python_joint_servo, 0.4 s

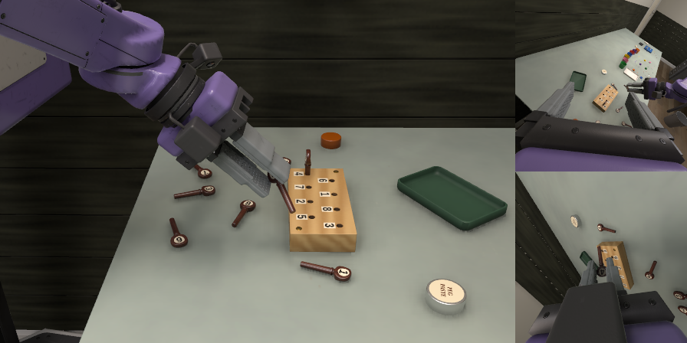R joints 133 34 48 132 36 64 5, 496 -90 888, 71 11 -70, -71 6 -71, 21. L joints 161 -17 -32 115 122 -102 103, 521 217 1072, 50 -75 -44, -76 -62 18, 94. Torso joints 632. Camera 585 -621 1202, -16 85 -50, 98 18 -1
right.servo_j([2.318, 0.600, 0.834, 2.311, 0.625, 1.121, 0.094])
right.gripper.move(0.021)
left.servo_j([2.816, -0.296, -0.565, 2.006, 2.133, -1.774, 1.799])
left.gripper.move(0.094)
torso.move(0.632)

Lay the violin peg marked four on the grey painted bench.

right.servo_j([2.557, 0.483, 0.635, 2.382, 0.751, 0.898, -0.612])
right.gripper.move(0.000)
